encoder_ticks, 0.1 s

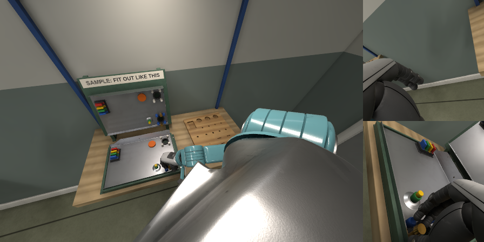R joints -17 46 -29 136 0 -63 46, 286 -212 55, 2 2 -100, 99 15 2, 23, tips 15 28 124, 24 66 126, 6 66 125. L joints 11 65 -5 144 49 -88 49, 362 302 255, 0 0 -100, -100 0 0, 96, tips 15 12 123, 21 -106 124, 4 -106 125. Torso joints 436. Base. Head -50 46. Camera 84 -61 634, 45 -53 -72, -76 -65 0
1855,2569,1723,3597,2048,1327,2568,23,15,28,124,24,66,126,6,66,125,2168,2790,1991,3685,2600,1044,2606,96,15,12,123,21,-106,124,4,-106,125,436,0,0,2048,1481,2572

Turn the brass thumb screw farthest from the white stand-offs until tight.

1956,2746,1646,3550,2289,1549,2350,23,15,29,124,24,66,126,6,66,125,2166,2791,1992,3684,2601,1045,2606,96,15,12,123,21,-106,124,4,-106,125,436,0,0,2048,1482,2572
